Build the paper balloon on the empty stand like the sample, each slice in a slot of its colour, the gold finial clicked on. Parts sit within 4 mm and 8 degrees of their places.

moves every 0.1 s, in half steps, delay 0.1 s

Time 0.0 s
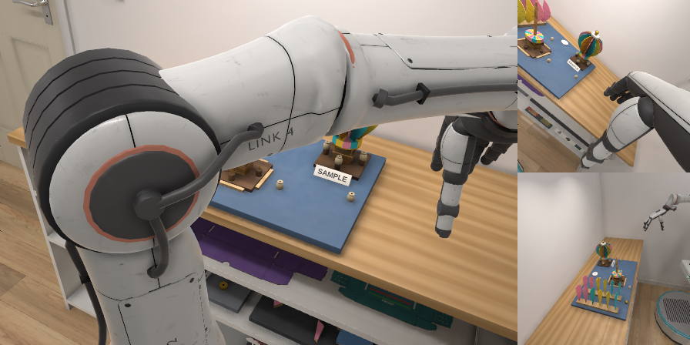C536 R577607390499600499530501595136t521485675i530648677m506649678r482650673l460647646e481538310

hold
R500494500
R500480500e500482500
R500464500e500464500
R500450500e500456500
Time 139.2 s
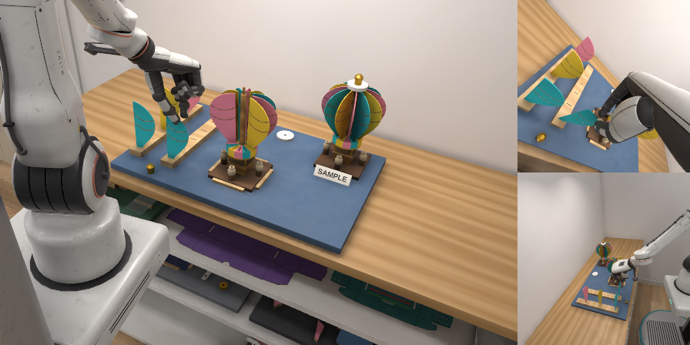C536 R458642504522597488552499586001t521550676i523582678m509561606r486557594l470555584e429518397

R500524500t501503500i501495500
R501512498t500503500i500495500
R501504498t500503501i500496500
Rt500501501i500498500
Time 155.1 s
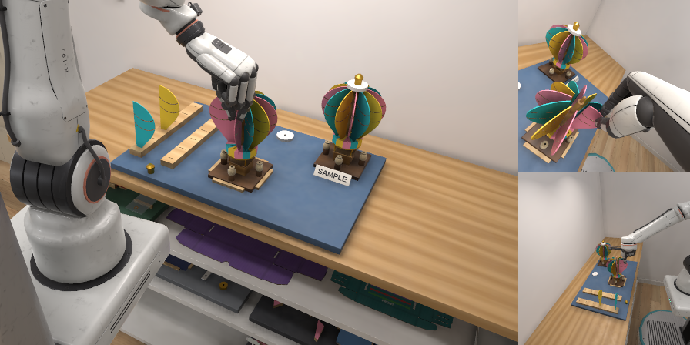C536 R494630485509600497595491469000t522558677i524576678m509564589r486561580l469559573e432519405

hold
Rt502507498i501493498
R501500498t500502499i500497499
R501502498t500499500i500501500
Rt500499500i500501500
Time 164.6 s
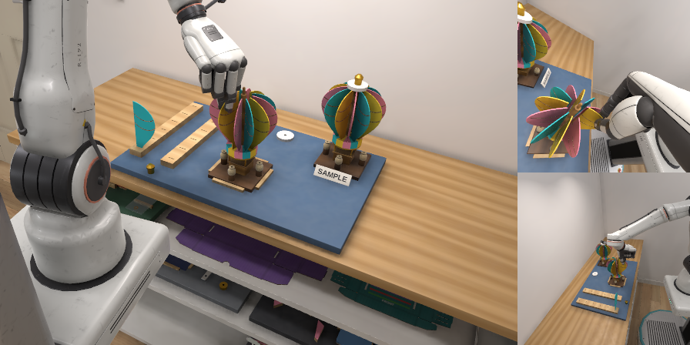C536 R488626489504600496567494426000t522554677i524572678m509564589r486561580l469559572e436522420

hold
R500508498
R500516498
R501518498
R501512498
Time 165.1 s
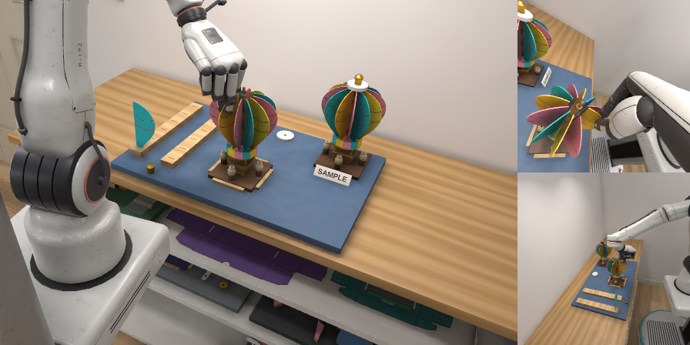C536 R488628489504600496567494426000t522554677i524572678m509564589r486561580l469559572e436523421

R500508498
R500502498
hold
hold
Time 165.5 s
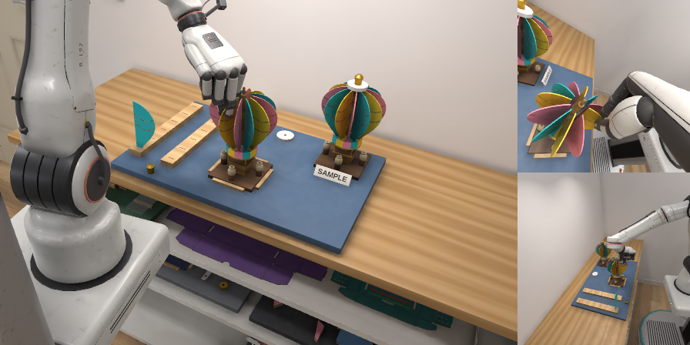C536 R488630489504600496567494426000t522554677i524572678m509564589r486561580l469559572e436523422

hold
R500500498t502510497
Rt501503499i500499500
R499500496t500499500i500501500
Rt500499500i500502501
Rt500499500
Rt500499499i499504501
R500492498t500495499i498509501m500499503r500499502l500499502
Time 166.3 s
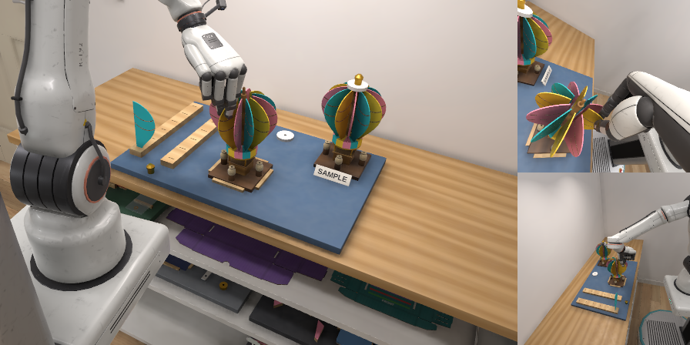C536 R488630489504600496567494426000t521551677i524572678m509564589r486561580l469559572e436523422

R500484498t500492499i497517500m500499508r500500505l501496504
R493472498500494500500t500494500i498514500m500499508r500497508l501498507
R485466498500488500500t500499500i499508499r500499504l501499505
R467470500500474500500t500503500i500500499m500500503r500496506l500500503
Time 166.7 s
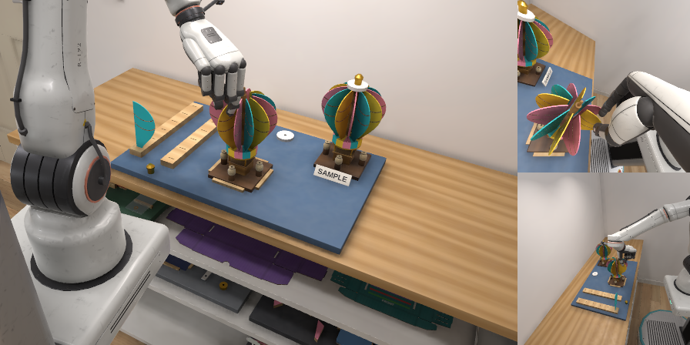C536 R486626489504600496569495428009t521544676i522585678m509563597r486559586l470556578e435522420

R452480508500458500500t500505500m500500503r500497505l500500502
R442494517500446500500m500500503l500500502
R440508523500438500500m500500503r500500503l501500502
R439516530502434500500m500500503r500501502l501500502
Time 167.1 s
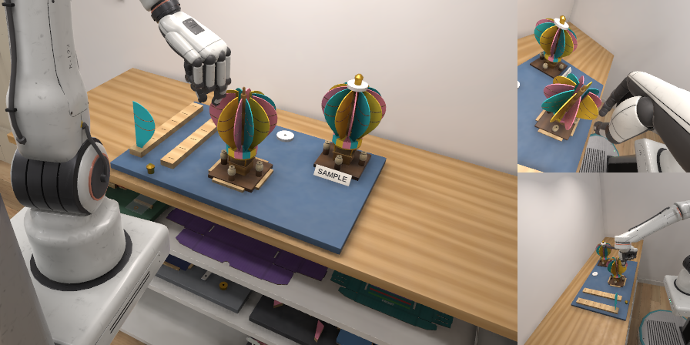C536 R476623492505600497589494455004t521549676i522584678m509563600r486556592l469556581e431520410

R442518533502436501500m499500503l501500503
R443520535502436501500
R443522535502436501500m500499502
R440524534502436501500m500499502
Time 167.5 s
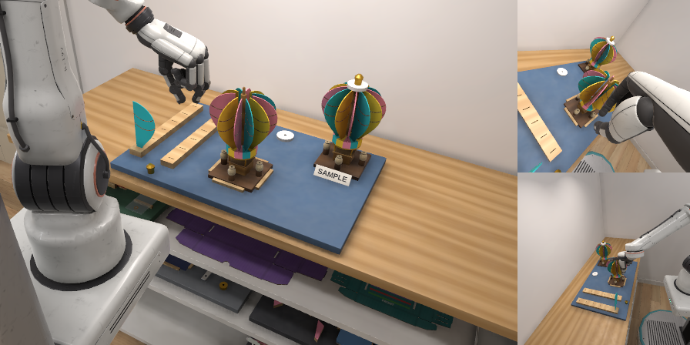C536 R463627500506600500600494503003t521549676i522584678m508563604r486557594l470556584e429519402

R440522534502434501500
R439522536505434503500
R439522534505436503500
R440522532504438501500
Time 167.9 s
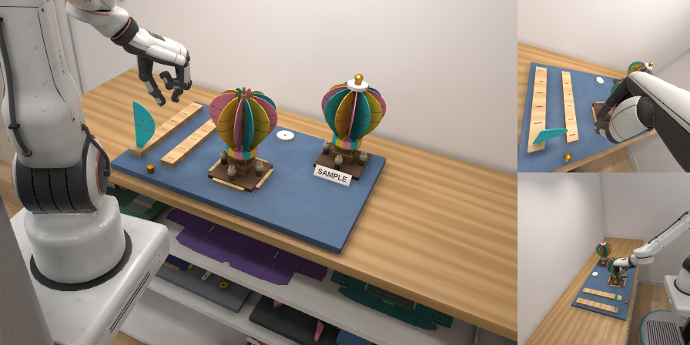C536 R450633508505600503587494550003t521549676i522584678m509562605r486557594l470556584e429518396

R440522532504438501500
R451522527505448503500
R464524520505460503500
R480520511505478503500
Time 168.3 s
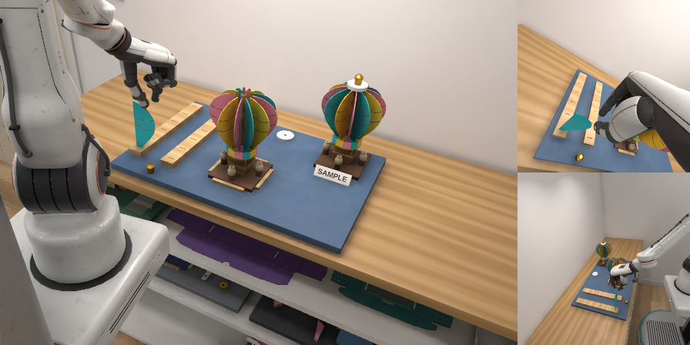C536 R437638514503600506558493581003t521549676i522584678m509562605r486557594l470556584e429518395

R493516504503492503500
R500506500503498503500
hold
hold
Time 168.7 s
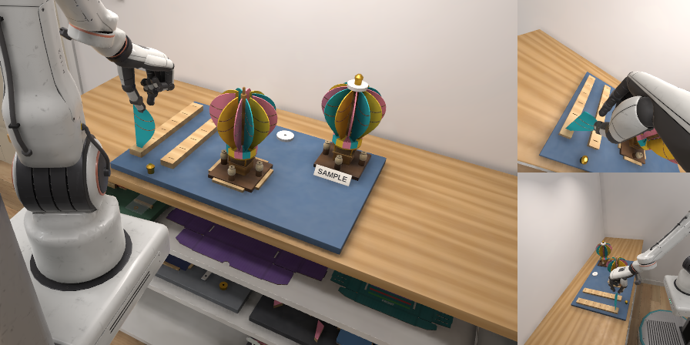C536 R435641516501600508552493585003t521549676i522584678m509562605r486557594l470556584e429518397

R502500500500500500500
R502502500t500502500i500498500
R502516500t500504500i500496500
R501532498t500504500
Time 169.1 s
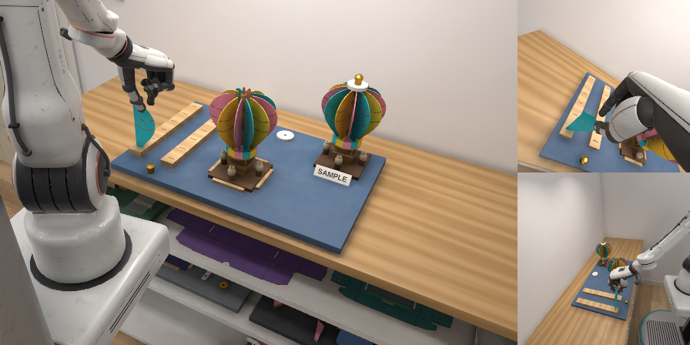C536 R435642516501600508552493585001t521550676i522583678m509562605r486557594l470556584e429518397

R501534498t500504500i500496500
R501524498t500504500i500496500
R501510498t500504500i501496500
Rt500504500i501495500
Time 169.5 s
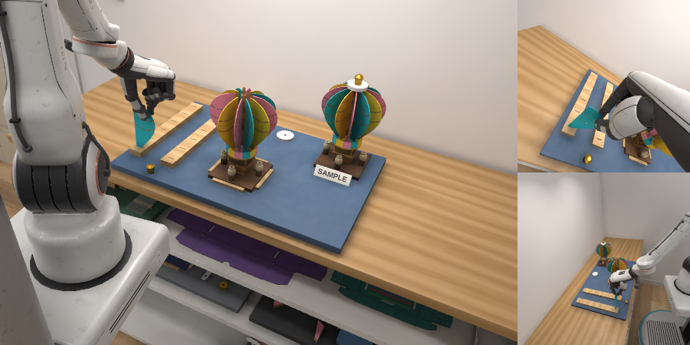C536 R435648515501600507552493585000t521555676i523578678m509562605r486557594l470556584e429519401

R500498500t500504500i501495500
Rt500502499i500497499
Rt501506497i501494497m500500496r500501497l500500498
R501498498t501509496i501491496r500500496l501500496
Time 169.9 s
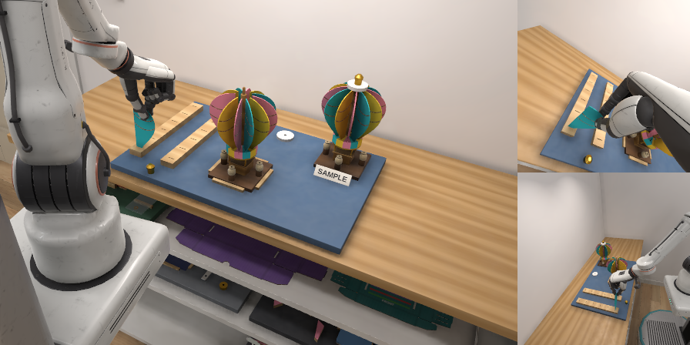C536 R435648516501600508552493585000t521556677i523576679m509562605r486557593l470556584e429519402

R501490498i501492497m500500495r500500496
R502478500m500500495r500500496l501501496
R502464500t501508498r500500496l501501497
R501458498m500500496r500501496l501501497
